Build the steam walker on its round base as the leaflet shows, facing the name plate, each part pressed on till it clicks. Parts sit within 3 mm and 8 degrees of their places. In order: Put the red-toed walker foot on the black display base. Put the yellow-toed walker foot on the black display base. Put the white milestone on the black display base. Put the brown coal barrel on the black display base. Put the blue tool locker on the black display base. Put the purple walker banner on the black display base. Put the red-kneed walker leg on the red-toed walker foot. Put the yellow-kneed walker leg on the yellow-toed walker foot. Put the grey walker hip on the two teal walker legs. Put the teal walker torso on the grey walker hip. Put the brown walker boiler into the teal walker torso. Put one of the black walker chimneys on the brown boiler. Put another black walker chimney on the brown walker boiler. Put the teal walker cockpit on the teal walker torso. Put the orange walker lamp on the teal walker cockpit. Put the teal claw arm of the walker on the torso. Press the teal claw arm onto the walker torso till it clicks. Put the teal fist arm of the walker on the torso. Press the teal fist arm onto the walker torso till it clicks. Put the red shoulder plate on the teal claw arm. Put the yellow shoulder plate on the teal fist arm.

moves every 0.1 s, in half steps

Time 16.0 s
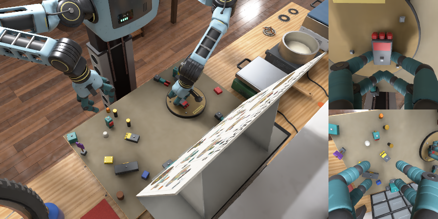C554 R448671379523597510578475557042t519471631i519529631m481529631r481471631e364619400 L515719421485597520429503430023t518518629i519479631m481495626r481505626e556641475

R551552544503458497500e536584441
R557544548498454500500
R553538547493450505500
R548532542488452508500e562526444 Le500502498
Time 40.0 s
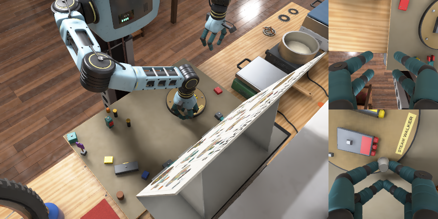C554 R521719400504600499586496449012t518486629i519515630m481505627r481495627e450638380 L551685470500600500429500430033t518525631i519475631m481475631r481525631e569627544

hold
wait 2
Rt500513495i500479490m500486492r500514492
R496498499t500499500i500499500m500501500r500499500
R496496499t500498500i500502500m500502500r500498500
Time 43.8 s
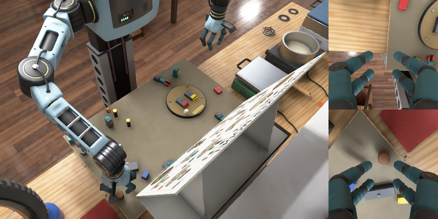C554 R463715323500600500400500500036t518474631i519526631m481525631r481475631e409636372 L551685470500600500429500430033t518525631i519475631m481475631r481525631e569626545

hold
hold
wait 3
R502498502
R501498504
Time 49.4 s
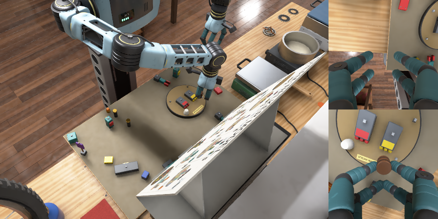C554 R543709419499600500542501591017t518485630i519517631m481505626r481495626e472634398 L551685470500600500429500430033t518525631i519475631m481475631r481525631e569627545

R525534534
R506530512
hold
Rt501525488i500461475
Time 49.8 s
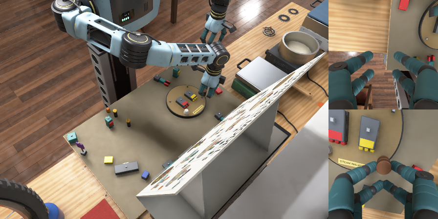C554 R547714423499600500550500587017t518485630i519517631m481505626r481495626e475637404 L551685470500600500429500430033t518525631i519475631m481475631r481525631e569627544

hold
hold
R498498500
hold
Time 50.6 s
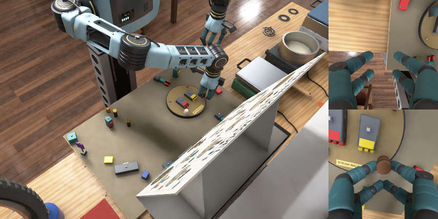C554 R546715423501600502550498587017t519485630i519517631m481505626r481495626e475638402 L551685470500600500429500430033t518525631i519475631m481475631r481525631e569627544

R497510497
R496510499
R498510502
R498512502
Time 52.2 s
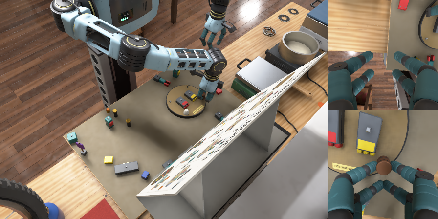C554 R546718422501600503550497587016t518485629i519517630m481505626r481495626e475641403 L551685470500600500429500430033t518525631i519475631m481475631r481525631e569627544

R498498502
hold
hold
hold
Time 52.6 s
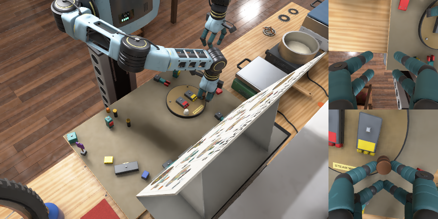C554 R546718422501600503550497587017t518485630i519517630m481505626r481495626e474640402 L551685470500600500429500430033t518525631i519475631m481475631r481525631e569627545

Rt500520491i500470484m500481489r500519489
R500498502t500507498i500489496m500493497r500507497
Rt500499500i500501500m500501500r500499500
R500496502t500497500i500503500m500503500r500497500
R498496500t500496500i500505500m500505500r500495500
R498494500t500490500i500510500m500514502r500486502
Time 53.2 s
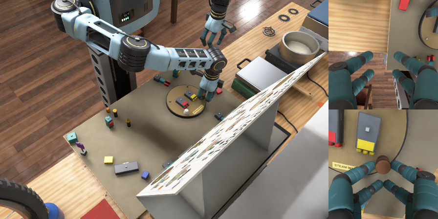C554 R546718423502600502550497587023t518481630i519520631m481508627r481492627e474640402 L551685470500600500429500430033t518525631i519475631m481475631r481525631e569627545

Rt500489500i500507500m500516503r500485503
R496492499t500495500m500514503r500486503
R496480501m500509502r500491502
R494462499t500502501r500495502
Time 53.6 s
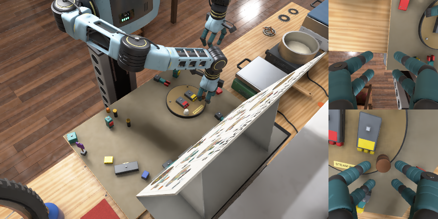C554 R546717422502600502550497587039t518472630i519527631m481524630r481476630e474639402 L551685470500600500429500430033t518525631i519475631m481475631r481525631e569627545

R489438487t500501501m500503501r500497501
R477424468
R452438432
R429464398500498502500
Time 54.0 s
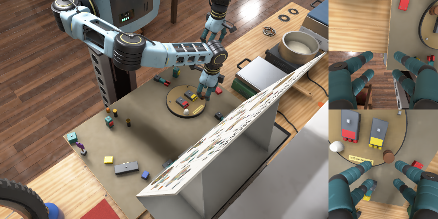C554 R543706418502600502550497587038t518473631i519527631m481526631r481474631e470633396 L551685470500600500429500430033t518525631i519475631m481475631r481525631e569627545

R412486371
R406496362e412480427
R405498359500498502500e408484434
R406498362
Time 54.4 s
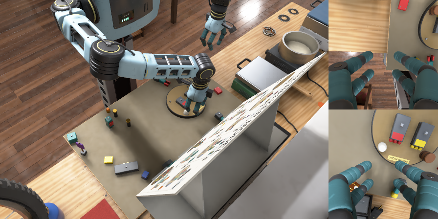C554 R529705397502600502549497587038t518473631i519527631m481527631r481474631e455629383 L551685470500600500429500430033t518525631i519475631m481475631r481525631e569627545

R404498361498496502500
R404500361
R404500361497498503500
R404500361497498503500
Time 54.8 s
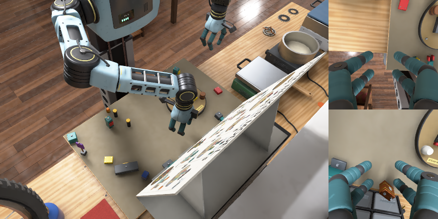C554 R514704374502600501548498588038t518473631i519527631m481527631r481474631e439628375 L551685470500600500429500430033t518525631i519475631m481475631r481525631e569627545

R406498362
R406498362498498502500
R406500362498498502500
R409506367498498502500
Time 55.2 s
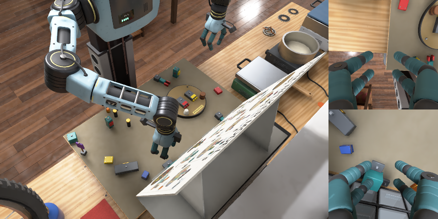C554 R499704351501600501546499589038t518473631i519527631m481527631r481474631e428630373 L551685470500600500429500430033t518525631i519475631m481475631r481525631e569627545

R423534388
R441564417498498502500
R466574451
R483566478
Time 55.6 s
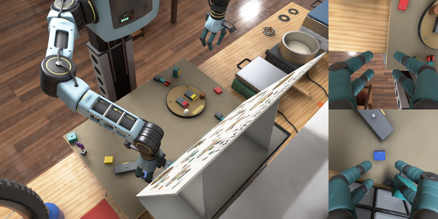C554 R489710336500600501545499589038t518473631i519527631m481527631r481474631e425635372 L551685470500600500429500430033t518525631i519475631m481475631r481525631e569627545

R495542495
hold
hold
hold
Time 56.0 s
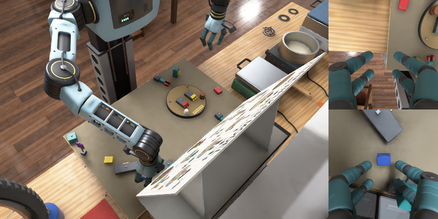C554 R488717334500600500545500589038t518473631i519527631m481527631r481474631e426637372 L551685470500600500429500430033t518525631i519475631m481475631r481525631e569627545

hold
R500506502
R497514503
R497518503
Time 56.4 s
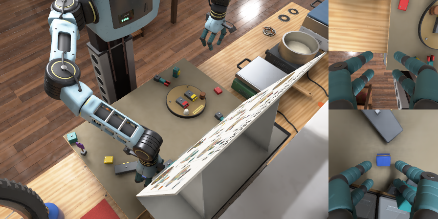C554 R488718334500600500545500589038t518473631i519527631m481527631r481474631e426638372 L551685470500600500429500430033t518525631i519475631m481475631r481525631e569627545

R497520503
R500516502
R500514502
hold
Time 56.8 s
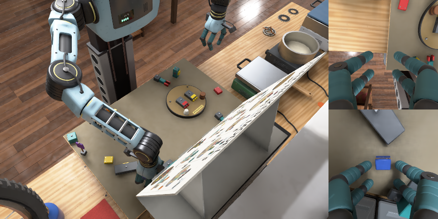C554 R488722334500600500545500589038t518473631i519527631m481527631r481474631e427639373 L551685470500600500429500430033t518525631i519475631m481475631r481525631e569627545

hold
R498500502
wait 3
Rt500506500i500495500m500494500r500505500
R498500502t500512500i500489500m500488500r500511500
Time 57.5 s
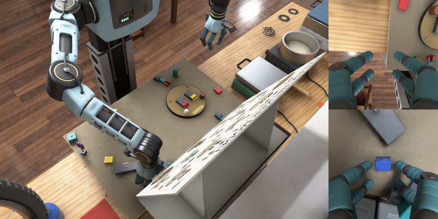C554 R488722334500600500545500589038t518473631i519527631m481526631r481474631e427639373 L551685470500600500429500430033t518525631i519475631m481475631r481525631e569627545

R498502502t500512500i500489500m500488500r500511500
Rt500511500i500489500m500489500r500512500
Rt500500499i500501500m500495500r500505500
R500500502t500499499m500496500r500505500
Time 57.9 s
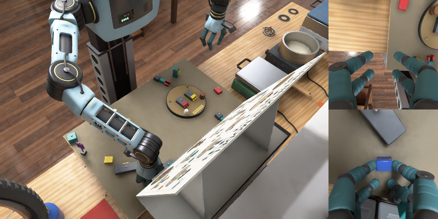C554 R488722334500600500545500589022t518482632i519521632m481513631r481487631e427639373 L551685470500600500429500430033t518525631i519475631m481475631r481525631e569627545

R500500502t500510496i500489496m500493497r500507497
R500494502t500520492i500473489m500478488r500521489
R499482506500498500500t500528486i500461478m500468478r500531479
R501472515500492500500t500528485i500458474m500471478r500529479
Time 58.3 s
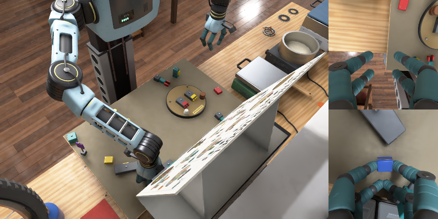C554 R488722334500600500545500589020t518485631i519521631m481505628r481494628e427639373 L551685470500600500429500430033t518525631i519475631m481475631r481525631e569627545

R510472539500474500500t500527486m500472480r500527480e492474498
R519478568500452500500m500473480e490478498
R529484591500434500500i500458475e494482499
R532488604500424500500e496488499
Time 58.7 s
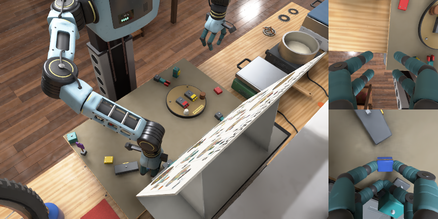C554 R491718343500600499525501597019t518486630i519521631m481504627r481495627e425636372 L551685470500600500429500430033t518525631i519475631m481475631r481525631e569627545

R532486610502420500500e508486500
R534486612502418500500
R534486612502418500500
R534488612502418500500
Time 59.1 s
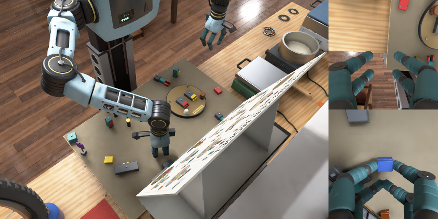C554 R497716361500600499479501598019t518486630i519521631m481504627r481495627e426633372 L551685470500600500429500430033t518525631i519475631m481475631r481525631e569627545

R532488610502418500500
R532486610502420500500
R532486610502420500500
R534486610500420500500
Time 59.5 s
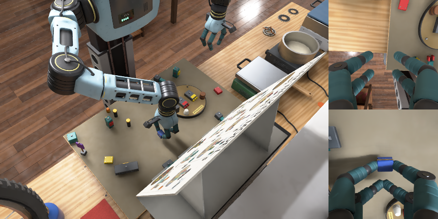C554 R503714379500600500437500578019t518486630i519521631m481504627r481495627e431632373 L551685470500600500429500430033t518525631i519475631m481475631r481525631e569627545

R532488610500418500500
R532488610502418498500
R532488610502418498500e559492520
R532486610502420498500
